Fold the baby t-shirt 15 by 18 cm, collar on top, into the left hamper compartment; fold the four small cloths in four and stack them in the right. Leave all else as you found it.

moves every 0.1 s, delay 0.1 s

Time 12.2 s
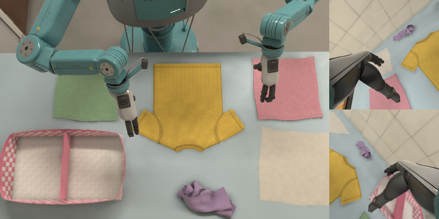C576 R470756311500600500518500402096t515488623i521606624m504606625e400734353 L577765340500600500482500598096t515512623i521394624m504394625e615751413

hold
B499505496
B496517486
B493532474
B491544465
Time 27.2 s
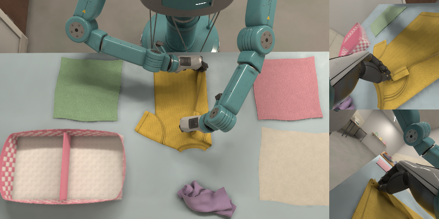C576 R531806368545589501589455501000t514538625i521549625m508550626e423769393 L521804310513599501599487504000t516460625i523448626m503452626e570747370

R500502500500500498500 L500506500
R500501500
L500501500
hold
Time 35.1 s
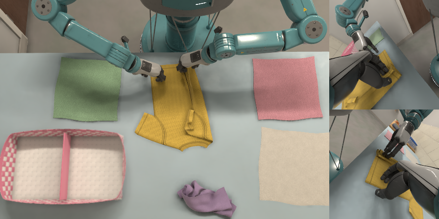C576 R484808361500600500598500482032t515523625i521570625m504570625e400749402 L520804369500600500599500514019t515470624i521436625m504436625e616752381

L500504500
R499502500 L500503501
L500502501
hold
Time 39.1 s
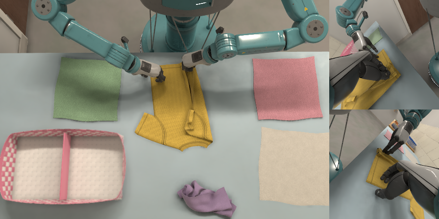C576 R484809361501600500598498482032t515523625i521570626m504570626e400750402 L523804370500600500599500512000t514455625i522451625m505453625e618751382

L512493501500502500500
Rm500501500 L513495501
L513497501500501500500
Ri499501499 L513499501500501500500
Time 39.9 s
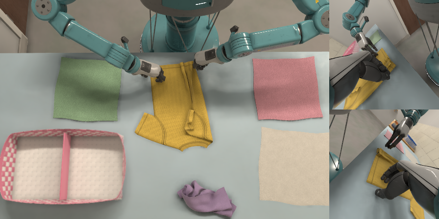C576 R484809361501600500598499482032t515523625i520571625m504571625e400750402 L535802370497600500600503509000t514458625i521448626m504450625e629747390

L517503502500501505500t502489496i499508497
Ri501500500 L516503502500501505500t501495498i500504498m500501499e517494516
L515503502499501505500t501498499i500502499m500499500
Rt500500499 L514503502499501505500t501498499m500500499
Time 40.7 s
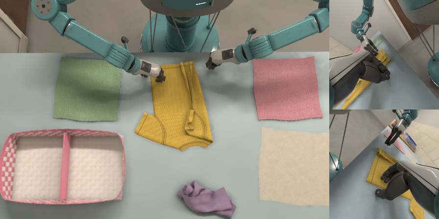C576 R484809361501600500598498481032t515523624i521571625m505570625e400750402 L545804372484599499598516506000t514457624i522449626m504450625e640745401

Lt501497498i500502499
L500500500t501497498
Lt501497499
Rm499500500
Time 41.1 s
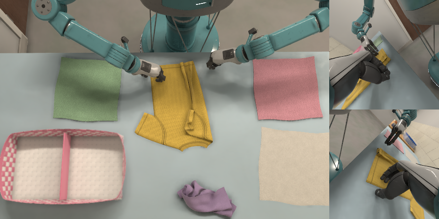C576 R484809361502600500598498481032t515523625i521570626m505570625e400750402 L545804372483599499598517506000t514458624i522449625m504450625e640745402

L497499500500500499500t501501500i500498500m500497500
L492499500500500498500t500509500i500491501m500493499
L486498499501499496500t500514500i500487501m500487500
L481496499501499495500i499488500m500488500
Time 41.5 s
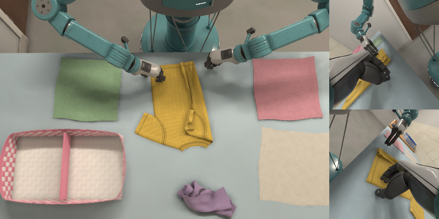C576 R484809361501600500598498481032t515523625i521570626m504570625e400750402 L542803372486599499599514507007t514465624i522441626m504444625e637746398

Ri500501500 L477495499500499494500
L474495499500498494500i500498499
Ri500501499 L474496498501498494500t501500500
L476496498501499494500i500501500
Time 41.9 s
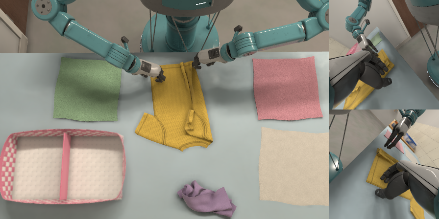C576 R484809361501600500598499481032t515523625i521570626m504570625e400750402 L533801371494600500599506509021t514471624i521435625m504436625e630747391

L480496499500499496500
Rt500500499 L484498499500499497500
L488501499
L491503499e492500494
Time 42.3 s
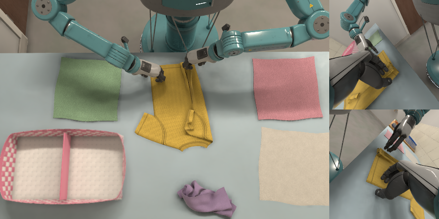C576 R484809361501600500598499482032t515524624i521571625m504570625e400750402 L525800371500600500599500510020t515471624i521436625m504436625e621748383

Ri500500501 L495505500
L497506500
Ri500499501 L498507500
L499507500
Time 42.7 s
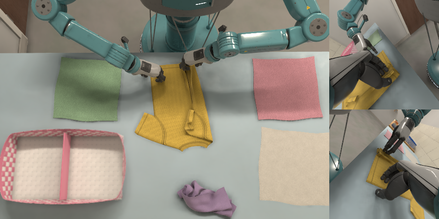C576 R484809361501600500598499482032t515524624i521570625m504570625e400750402 L523803371500600500599500510020t515471624i521436625m504436625e618749382

L500507500
L500508500
L500507500
Rm501501501 L500506500
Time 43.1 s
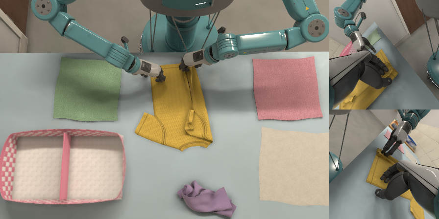C576 R484809361502600500598498482031t515524624i521570626m504570625e400750402 L523806371500600500599500510020t515471624i521436625m504436625e618751382

L500505500
L500504500
Ri500501499
hold
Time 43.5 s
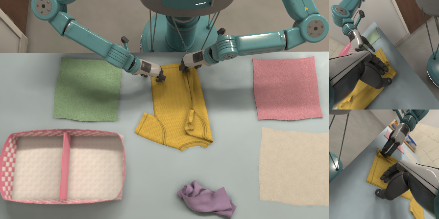C576 R484809361502600500598498482032t515524624i521570626m505571626e400750402 L523808371500600500599500510020t515471624i521436625m504436625e618752383

hold
Rm499500500
Lt500498500i500503500m500502500
Lt500496500i500505500m500504500
Li500505500
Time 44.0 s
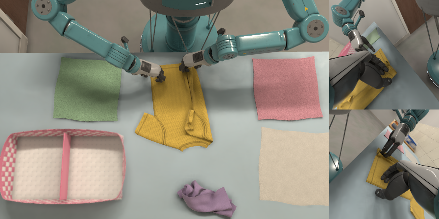C576 R484809361501600500598498482032t515524624i521571625m504570625e400750402 L523808371500600500599500510017t515469624i521438626m504437625e618752383

Ri500500501 Lt500496500i500506500m500504500
Lt500496500i500506500m500504500
Li500506499m500504500
Lt500496500i500506499m500505500
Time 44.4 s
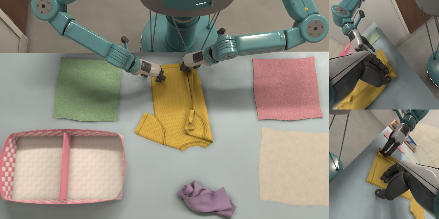C576 R484809361502600500598498482032t515524624i521570626m504570625e400750402 L523808371500600500599500510008t515466624i521444626m504442625e618752383

Lt500496500i500506500m500505500
Lt500495500m500505500
Lt500494500i500506499m500505500
Lt500493499i500506498m500506499
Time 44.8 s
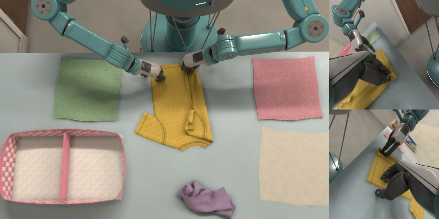C576 R484809361502600500598498482032t515524624i521570626m504570625e400750402 L523808371500600500599500510001t515464625i522448626m504447626e618752383

Lt500497499m500506499
Lt500490497i499507497m501503498
Lt502478492i497514494m501506496
Lt503467485i496521490m501509494
Rm501500500 Lt504465484i497524489m501511494
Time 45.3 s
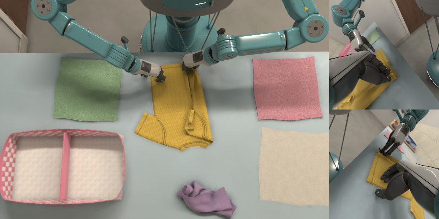C576 R484809361502600500598498482032t515524624i521570626m504570625e400750402 L523808371500600500599500510000t514463625i520448626m504449625e618752383

Ri500500499
hold
Lt504465483
hold
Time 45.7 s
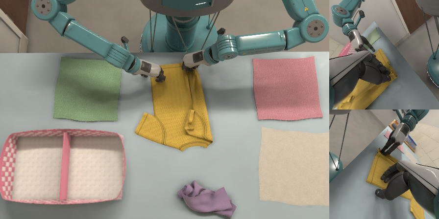C576 R484809361501600500598499482032t515524624i521570625m504570625e400750402 L523808371500600500599500510000t515463625i521449626m505450625e618752383

Rm499501500
hold
hold
Ri500500501
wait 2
L501499500
L503497500
L505496500
Rm500500501 L507495500
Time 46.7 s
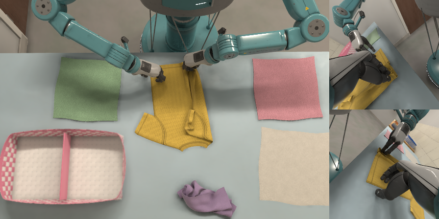C576 R484809361502600500598498482032t515524624i521570626m504571625e400750402 L524807371500600500599500510000t515463625i521449626m505450625e618752383

Ri500501500 L508495500
L508496500
L508498500
L509499500500501501500
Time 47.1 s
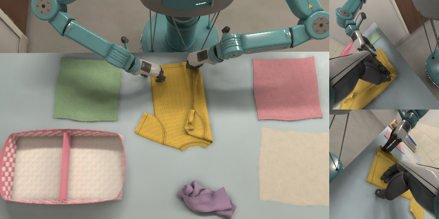C576 R484809361502600500598498482032t515524624i521570625m504570626e400750402 L528805371500600500599500510000t515463625i521449626m505450625e622750385

L510500500
Rm501501500 L511500501500500502500
L512500501500500502500
L512500501499501502500
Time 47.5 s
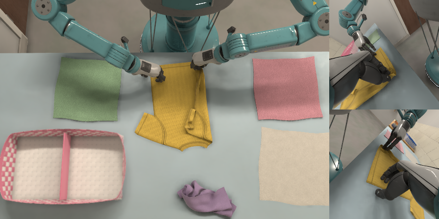C576 R484809361502600500598498482032t515524624i521570625m505570625e400750402 L532805371497600500600503509000t515463625i521449626m505450625e627749388

L512500501500501502500
L512500501500500502500
Rm499500500 L511500501500500502500
L511501501500500502500
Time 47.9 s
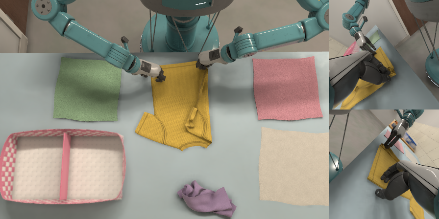C576 R484809361502600500598498482032t515524624i521571625m505571625e400750402 L537805372495600499599505509000t515463625i521449626m505450625e631748392

L509501501500500502500
L508500501500501502500
L506500501
L504500500
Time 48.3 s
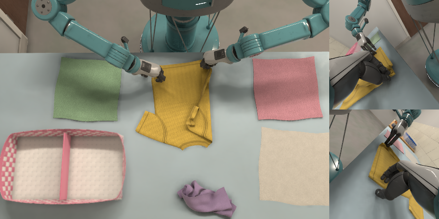C576 R484809361502600500598498482032t515524624i521571626m504571625e400750402 L540805372492600499599508508000t515463625i521449626m505450625e634747395

hold
Ri500499499
hold
Rt500500501i500498500
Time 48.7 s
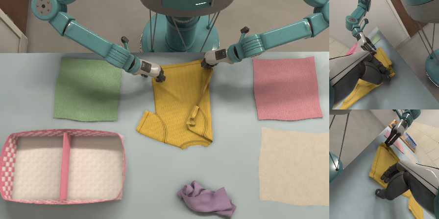C576 R484809361502600500598498482032t515524624i521571625m504571625e400750402 L541805372492600499599508508000t515463625i521449626m505450625e635746396

hold
L500501500
L499503500500500498500
L498504499500499496500
L498504499500499494500
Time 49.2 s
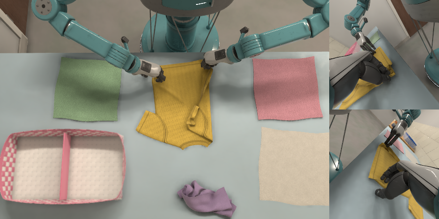C576 R484809361501600500598498482032t515523625i521570625m504571625e400750402 L540806372494600499599506508000t515463625i521449626m505450625e634747395

L498505499500500495500
Rt500500499m501499500 L499503499500500497500
hold
hold
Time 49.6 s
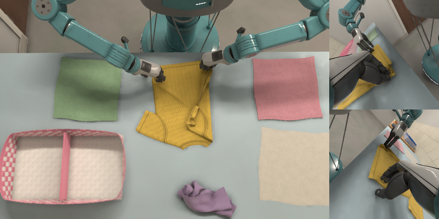C576 R484809361501600500598499482032t515524624i521570625m504571625e400750402 L540807372499600499600501509000t515463625i521449626m505450625e632747393

hold
Lt504466484
Lt503475490i498514494m499504497
Rt500500501m499500501 Lt501494496i500497499m499493499
Lt501507499i500492499m499488500
Rm499500500 Lt501511499i502485500m500486500
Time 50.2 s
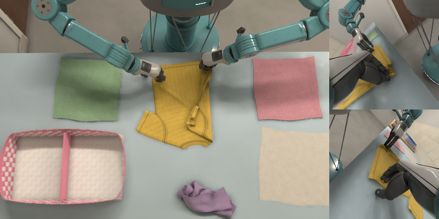C576 R484809361502600500598498482032t515523625i521570625m504570626e400750402 L540807372499600499600501509003t515462624i521445626m504443624e632747393

R499501500 Lt501512501i501486499m500489501
Lt500506501i500492500m500495501
Ri500501500 Lt500501501i500499500m500500501
Lt500499500m500501500
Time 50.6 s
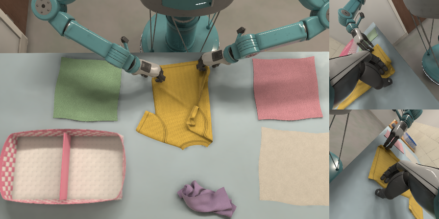C576 R484809361501600500598498482031t515524625i521570625m504570625e400750402 L540807372499600499600501509025t515473625i521433625m504434626e632747393

Li500502500
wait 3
Rm501500500
hold
L500498501
L500495501
L501490500
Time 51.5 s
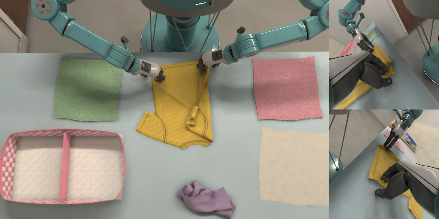C576 R484809361501600500598499482032t515524625i521570625m505570625e400750402 L540806372499600499600501509022t515472624i521435625m504434625e632747393

L501487500501500499500e501490497
Rt500499499m499500500 L501486500
L501486500
L501489500
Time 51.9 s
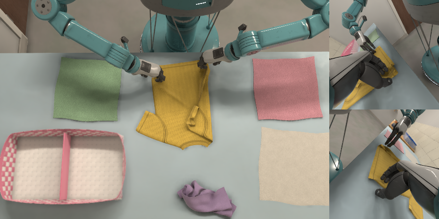C576 R484809361501600500598499482032t515523624i521570625m504570625e400750402 L541800372500600500600500509022t515472624i521435625m504434625e633743392

L501492500
hold
Rt500500501
hold
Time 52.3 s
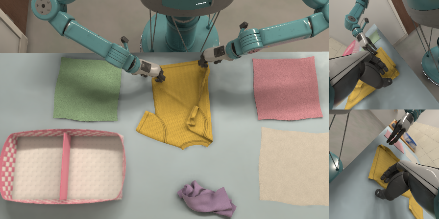C576 R484809361501600500598499482033t515523624i521570625m504570625e400750402 L541798372500600500600500509022t515472624i521435625m504434625e633742392

hold
L499501497500502500500
L498502494500504500500
Rm501500501 L497504491500506500500
L496505491500507500500
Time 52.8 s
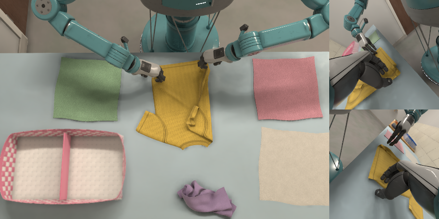C576 R484809361501600500598499481032t515523625i521570625m504570625e400750402 L540799370500600500600500503022t515472624i521435625m504434625e632743390

L496506491500507501500
L497506493500505501500
L498507495
L499508498500501500500
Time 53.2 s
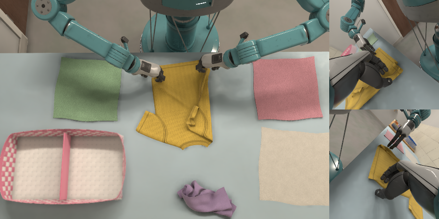C576 R484809361501600500598498482032t515523625i521570625m505570626e400750402 L539802367499600500600501496022t515472624i521435625m504434625e629744389

Rm499500500 L500509499
L500509499
L500508500
L500507500
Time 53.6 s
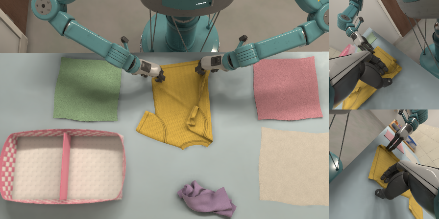C576 R484809361501600500598498482032t515523625i521570625m504570626e400750402 L539805366499600500600501495022t515472624i521435625m504434625e628745389

Rm500501500 L500506499
R500501500 L500504499
hold
L500501500
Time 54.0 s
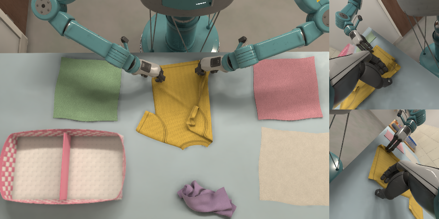C576 R484809361501600500598499481032t515523625i521570625m504570625e400750402 L539807366499600500600501496022t515472624i521435625m504434625e628747389

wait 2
Rm501500500 Lt500497500i500502500m500503500
L499500500t500495500i500505500m500505500
Rt500501499 L498500500m500505500
L498500500500500499500t500495500i500505500m500505500
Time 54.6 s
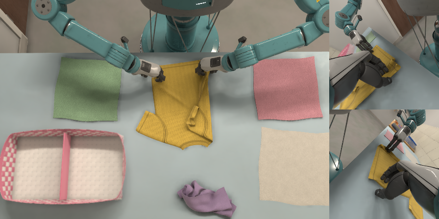C576 R484809361501600500598499481032t515523625i521570625m505570625e400750402 L539807366499600500600501496016t516468624i521438625m504438625e628747389

L498500500t500496500i500505500m500505500
Rm499501500 L497500500t500496500i500505500m500505500
Lt499495500i500505500m500505500
L498500500t499495500i500506500m500505500
